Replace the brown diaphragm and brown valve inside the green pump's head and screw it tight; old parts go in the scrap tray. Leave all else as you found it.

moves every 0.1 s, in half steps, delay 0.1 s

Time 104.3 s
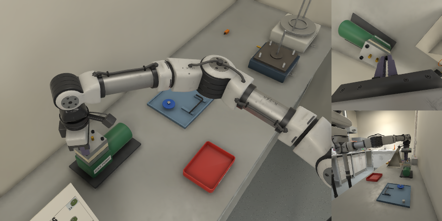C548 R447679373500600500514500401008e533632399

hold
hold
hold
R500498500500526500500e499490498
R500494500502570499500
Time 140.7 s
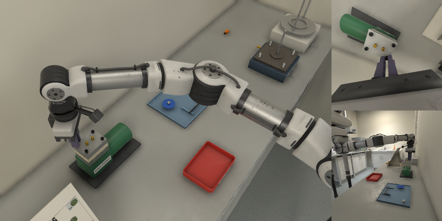C548 R440679380500600500501500400009e528631393

R500500500500500500510
R500500500500500500506
hold
hold
hold
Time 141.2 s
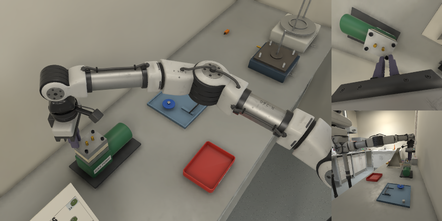C548 R440679380500600500500500400015e528631393

hold
R500498500500528500500
R500494500500574500500e499494498
R500492500500612500500
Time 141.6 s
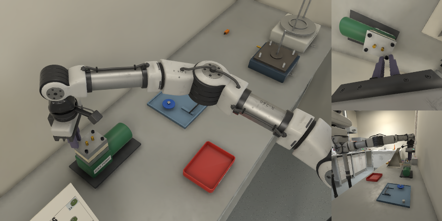C548 R440679380500600500488500401015e528631393

R501492502503626500500e503490500
R503494503503628500500e501490502
R504492505503628500500
R506494508500630500500e506492508
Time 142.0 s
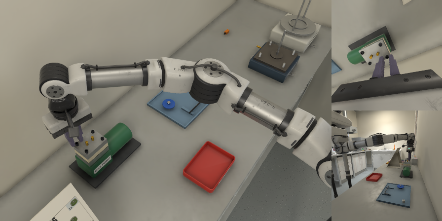C548 R440677380500600500417500445015e529629393

R510498512500630500500e510492512
R511500517502630499500e513492513
R514500517503628500500e514494517
R515498519503628500500e515494519
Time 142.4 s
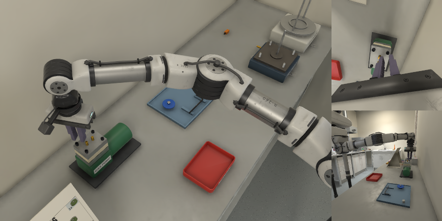C548 R442677383500600500405500531015e530628395

R515498519500628500500e515494519
R514500517500630500500e513494516
R514500517500630500500e517492517
R514500517502628499500e517492515
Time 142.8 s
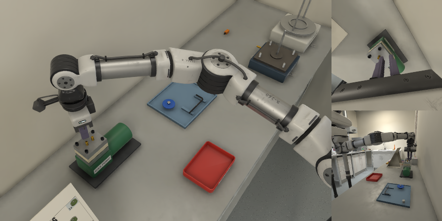C548 R445677386500600500464500593015e533626398

R513500520502628499500e513492513
R514502517503628500500e514492514
R512500518503630500500e516488513
R510502512501628502500e512490511
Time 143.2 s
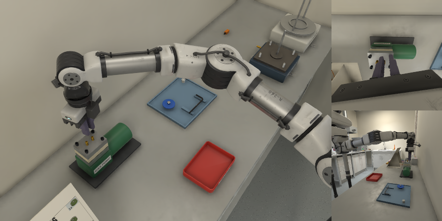C548 R447677390500600500550500587015e536625401

R506504508500628500500e508496507
R504508505500628500500e505496503
R503510503500630500500e501494502
R501512502503630500500e502492499
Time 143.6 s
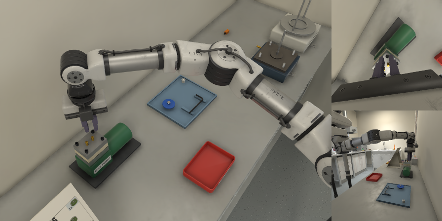C548 R449678392500600500599500516015e538623403

R500510500503628500500e502492499
R499510498503628500500e500494497
R500510500500628500500e500492497
R500508500500602500500
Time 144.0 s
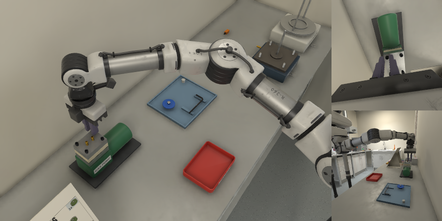C548 R449680391500600500574500433015e538622403

R500504500500556500500
hold
hold
hold
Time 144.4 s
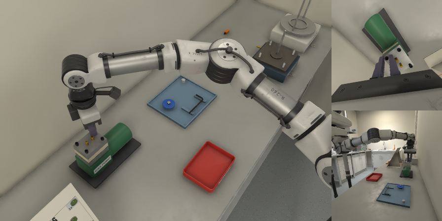C548 R449681391500600500546500411015e538621402

hold
hold
hold
R500500500500500500485
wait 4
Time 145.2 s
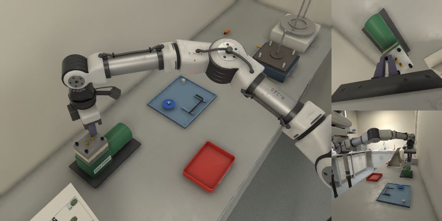C548 R449681391500600500546500411009e538621402

hold
R498500501500474500500
R498500501498426501500
R498500501498388501500e501508504
R498500501498374501500
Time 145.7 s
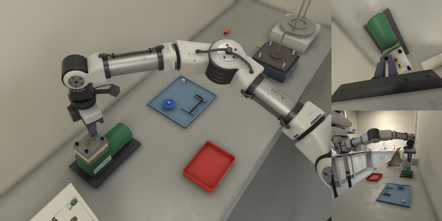C548 R449681391500600500564500423009e538622403

R498500501498370501500e500508503
R498500501498370501500
R498500501498370501500e500510503
R497500503498370501500
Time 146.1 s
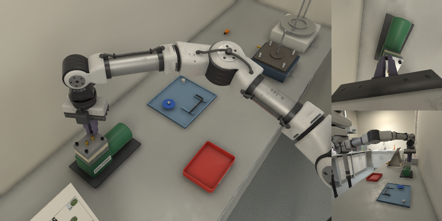C548 R449681391500600500600500500009e538624403

R497500503498370501500e498508501
R497500503498370501500
R497500503500372503500e500506503
R497500503500372503500
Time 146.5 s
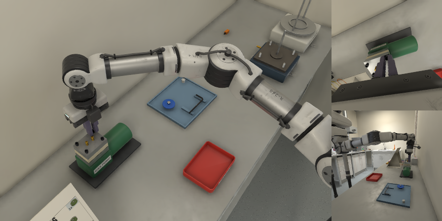C548 R449681391500600500563500578009e538626404

R497500503500370503500e500506503
R496500501498370501500
R496500501498370501500e500506500
R496500501498370501500
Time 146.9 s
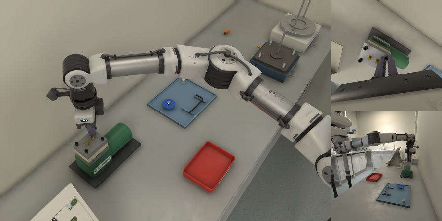C548 R449681391500600500479500598009e538628404

R497500500498370501500e500504500
R497500500498370501500
R497500500498370501500e500504500
R497500500498370501500
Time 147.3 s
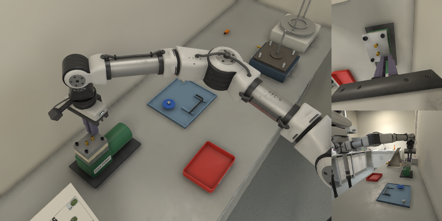C548 R449681392500600500411500545009e538629404

R497500500498370501500e500502500
R497500500498370501500
R497500500498372501500e500500500
R497502500498372501500
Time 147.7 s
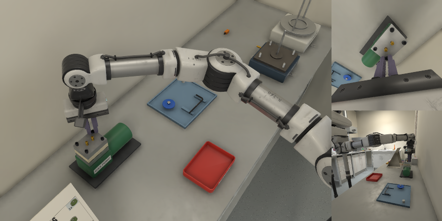C548 R449681392500600500409500459009e538630404

R499502498498370501500
R500502500498370501500e500508503
R500502500498398501500
R500502500498446501500
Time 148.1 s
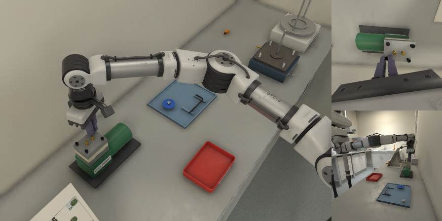C548 R449681391500600500475500403009e538632405

hold
R498502501500498500500
hold
hold
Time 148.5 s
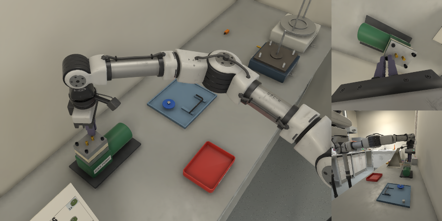C548 R449680391500600500499500400009e538632405

R498502501500500500510
R500502500500500500506
hold
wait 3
R500498500500508500500
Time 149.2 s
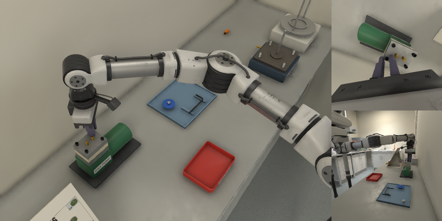C548 R449681392500600500499500400015e538632405

R500498500500550500500e499492498
R498500501500596500500
R500500500502622499500e497492497
R500500500502628499500
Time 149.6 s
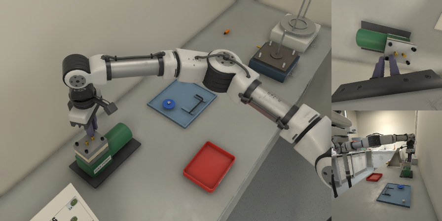C548 R449681392500600500467500405015e538631405

R499498498503630500500e502492499
R500500500501630502500
R500500500500628500500e503492500
R500500500500628500500
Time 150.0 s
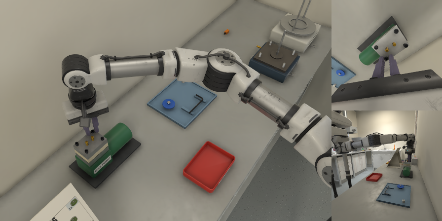C548 R449681391499600500406500466015e538630405

R500500500502628499500e500492497
R500500500502628499500
R500500500500628500500e503492500
R500500500501628502500
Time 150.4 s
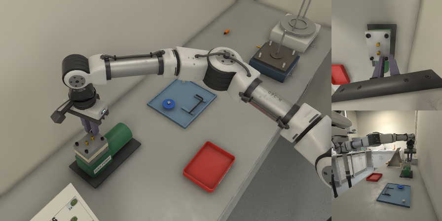C548 R449681392500600500414500551015e538629404

R500500500503630500500e502490499
R500500500500630500500
R500500500500628500500e502492499
R501500502500628500500
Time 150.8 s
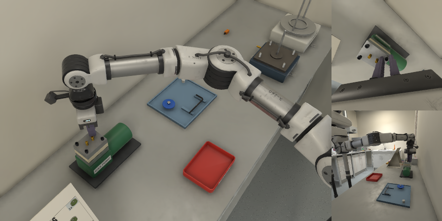C548 R449681391500600500486500599015e538628404

R500500500502628499500e499490496
R499500498500628500500
R499500498501628502500e502488499
R500500500501630502500
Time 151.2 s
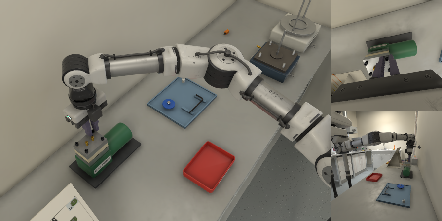C548 R449681391500600500568500573015e538626404

R501498502500630500500e500484497
R500500500500628500500
R500500500502628499500e498486494
R500500500500628500500
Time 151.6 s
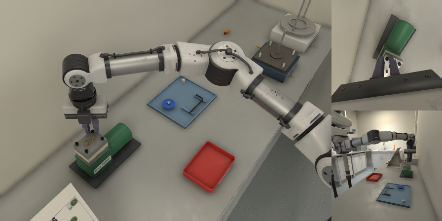C548 R449681392500600500600500493015e538624403

R500500500501628502500e500484497
R501500502501620502500
R500498500500580500500
R500500500500534500500
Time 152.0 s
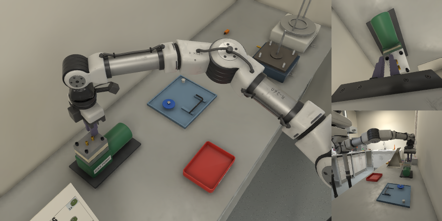C548 R449681392499600500559501419015e539622403

hold
hold
hold
R500500500500500500485
hold
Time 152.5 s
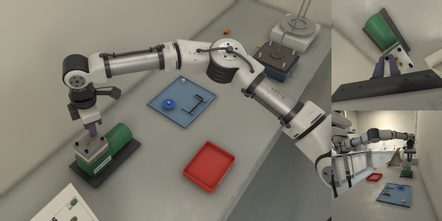C548 R449681391499600500546500411015e539622403

hold
hold
hold
hold
R500500503500474500500
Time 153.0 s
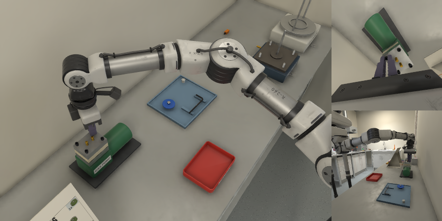C548 R449681391500600500546500411008e539621403

R500500503500426500500e498504501
R500500503500388500500
R500500503500372500500e500510503
R500500503500370500500
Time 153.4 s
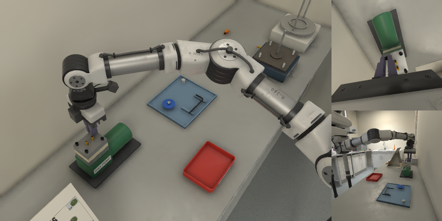C548 R449681391500600500578500438008e539623403

R500500503500370500500e497510503
R498500504499370498500
R497500503499370498500e499510498
R497500503498370501500
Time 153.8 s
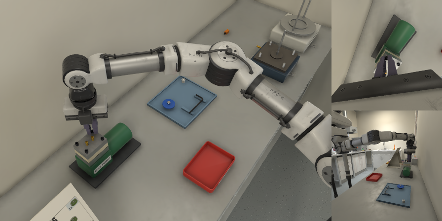C548 R449681391500600500598500522008e538625404

R497500503498370501500e501504502
R497500503498370501500
R497500503500372503500e498502501
R497500503500372503500
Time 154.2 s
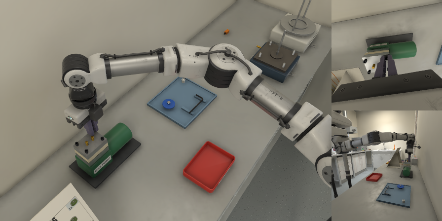C548 R449680391501600500544500590008e538627404

R496500501498370501500
R496500501498370501500e497508500
R496500501498370501500
R496500501498370501500e500506500
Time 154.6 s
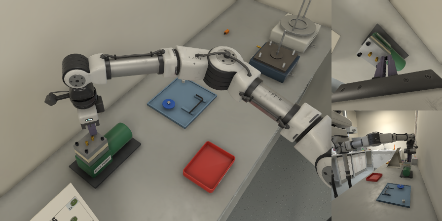C548 R449680392501600500458500591008e538629404

R497500500498370501500
R497500500498370501500e500500500
R497500500498370501500
R497500500498370501500
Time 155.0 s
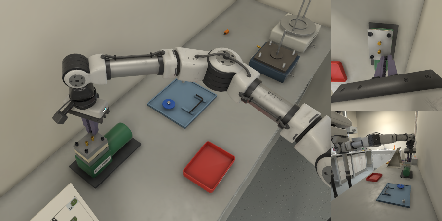C548 R449680392500600500403500524008e538630404

R497500500498370501500e501506502
R499500498498372501500
R499500498498372501500e501502502
R499500498497372500500
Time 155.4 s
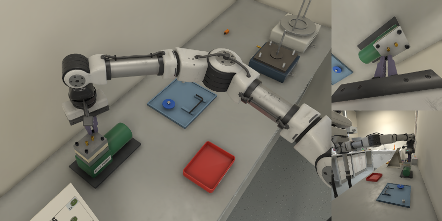C548 R449680392500600500421500439008e538631405

R500502500497370500500e500502500
R500502500498398501500
R500502500500444500500
hold
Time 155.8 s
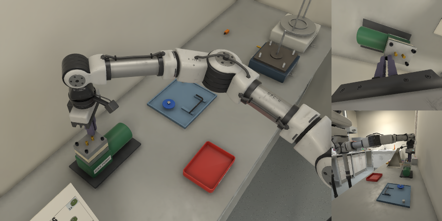C548 R449680391500600500492500400008e538631405

hold
hold
R500502500500502500510
R500502500500500500507
R500502500500500500500
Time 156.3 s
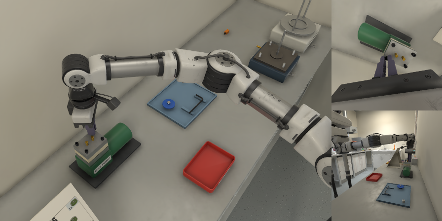C548 R449680391500600500499500400008e538632404

hold
hold
R500498500
R500498500500526500500
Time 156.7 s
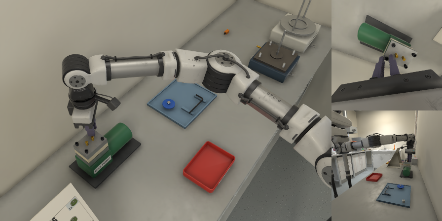C548 R449681391500600500499500400015e538632405

R500498500500574500500
R500500500500612500500e500494500
R500500500502626499500
R500500500503630500500e503492500
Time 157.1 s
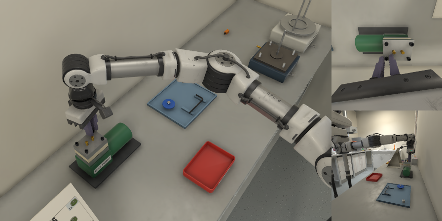C548 R449680392500600500448500414015e538632405

R500502500503630500500
R498500501500630500500e506492501
R500500500500628500500
R500500500500628500500e503492500
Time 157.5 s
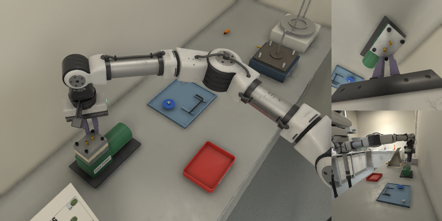C548 R449681392500600500401500487015e538631404

R500500500502628499500
R500498500502630499500e500490497
R500500500502630499500
R500500500501628502500e504490502
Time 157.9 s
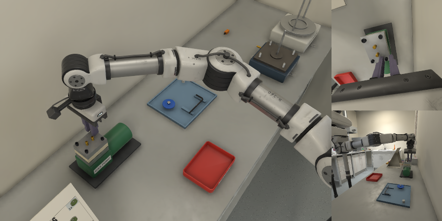C548 R449680391500600500428500569015e538629404

R500500500501628502500
R500498500500628500500e502490499
R500500500500630500500
R500500500502630499500e499488496
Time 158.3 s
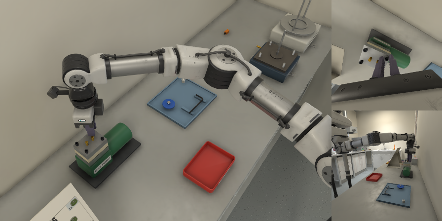C548 R449680392500600500508500600015e538628404

R500500500500628500500
R500500500500628500500
R501502502500628500500e503492500
R500500500502630499500
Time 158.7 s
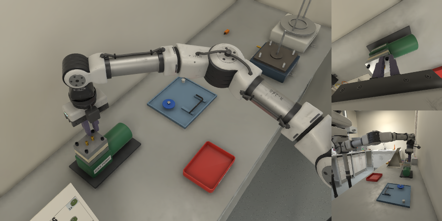C548 R449680392500600500583500556015e538626404

R500498500503630500500e499484496
R500500500503628500500
R500500500501628502500e502486499
R500500500500628500500
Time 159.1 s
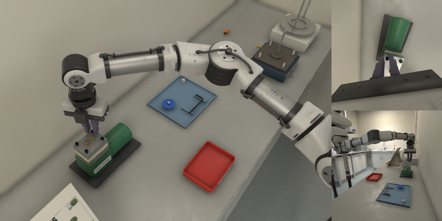C548 R449680392500600501596500471015e538624403

R500498500500630500500e502486496
R500500500500602500500
R500500500501554502500
R500500500500516500500
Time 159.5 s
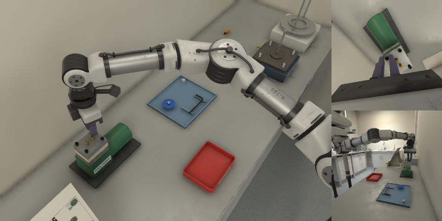C548 R449680392500600500548500412015e538622403

hold
hold
R500500500500500500485
hold
hold
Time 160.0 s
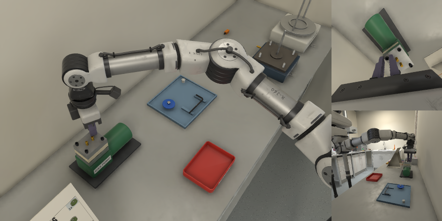C548 R449680392500600500545500411015e538622403

hold
hold
R498500501
R498500501500492500500
R498500501500450500500
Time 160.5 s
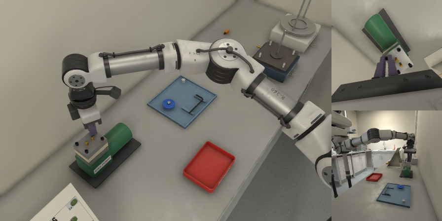C548 R449680391500600500545500411009e538622403

R498500501498404501500e500506503
R498500501498378501500
R498500501498372501500e501510504
R498500501500370500500
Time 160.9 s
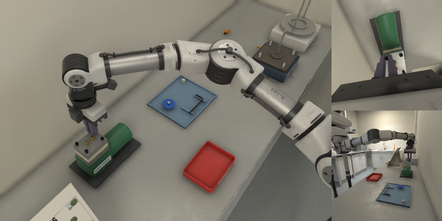C548 R449680391500600500584500446009e538623403

R498500501498368501500e500508503
R498500501498370501500
R498500501498370501500e498508501
R497500503500370500500
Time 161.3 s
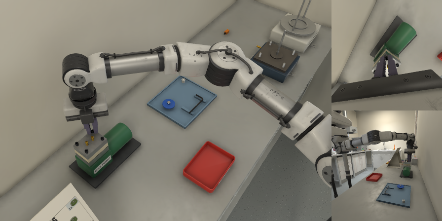C548 R449680391500600500595500532009e538625404

R497500503500370500500e500508500
R498500501498370501500
R498500501498370501500e503506503
R498500501498370501500
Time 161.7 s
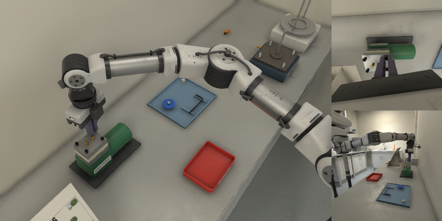C548 R449680391500600500535500594009e538627404

R498500501498370501500e501504502
R497500500498370501500
R497500500498370501500e500504500
R497502500500370500500
